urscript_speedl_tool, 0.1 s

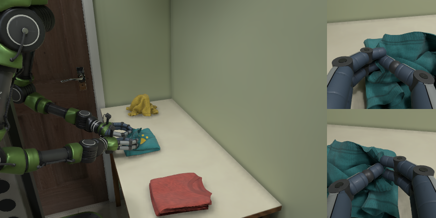R -141 592 1000, 89 21 41, 44 -13 -89, 0, tips 0 -5 141, 12 6 144, -12 7 145. L -177 592 1105, 95 21 21, 19 13 -97, 0, tips 0 4 141, 12 -2 142, -12 -7 145. Base. Camera 649, -1 40 92, 100 2 0

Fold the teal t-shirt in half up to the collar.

speedl(in_tool([-0.008, -0.002, 0.009, -0.02, 0.23, -0.05]), a=5) # right
rq_move(255) # right
set_thumb([0.000, 0.000, 0.000]) # right
set_index([0.000, 0.000, 0.000]) # right
set_middle([0.000, 0.000, 0.000]) # right
speedl(in_tool([-0.018, 0.001, 0.011, 0.03, 0.11, 0.08]), a=5) # left
rq_move(255) # left
set_thumb([0.000, 0.000, 0.000]) # left
set_index([0.000, 0.000, 0.000]) # left
set_middle([0.000, 0.000, 0.000]) # left
set_base([0.000, 0.000, 0.00])
